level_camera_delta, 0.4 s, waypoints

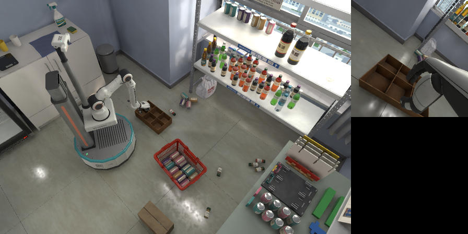R -353 2074 1601, -2 100 0, 68 1 73, 60, tips 21 26 176, 34 107 178, 9 107 178, -14 57 94, -30 56 85. Base. Camera 2333, 0 81 59, 100 -1 0

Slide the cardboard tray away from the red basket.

R501600493500501498501t500500500i500499500m500500500r500500500l501500500 B500500500
